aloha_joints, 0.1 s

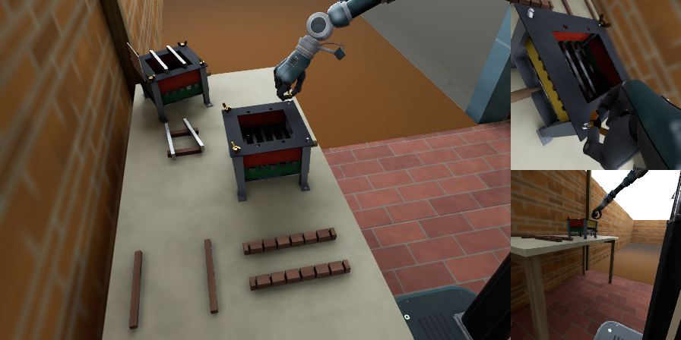R joints 66 84 -96 73 131 -31 -69, 483 -546 988, 7 -14 -99, 87 49 0, 4, tips 18 33 106, 18 59 107, 7 44 68, -10 41 61, -22 40 55. Torso joints 863. Base. Camera 741 396 1594, -11 -72 -68, -98 19 -4
[1.158, 1.460, -1.676, 1.281, 2.282, -0.550, -1.205, 0.04, 0.018, 0.033, 0.106, 0.018, 0.059, 0.107, 0.007, 0.044, 0.068, -0.010, 0.041, 0.061, -0.022, 0.040, 0.055, 0.863, 0.000, 0.000, 0.000]

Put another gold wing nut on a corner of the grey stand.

[1.151, 1.465, -1.676, 1.288, 2.293, -0.532, -1.210, 0.02, 0.018, 0.033, 0.106, 0.019, 0.056, 0.106, 0.007, 0.044, 0.069, -0.010, 0.041, 0.061, -0.021, 0.040, 0.055, 0.863, 0.000, 0.000, 0.000]
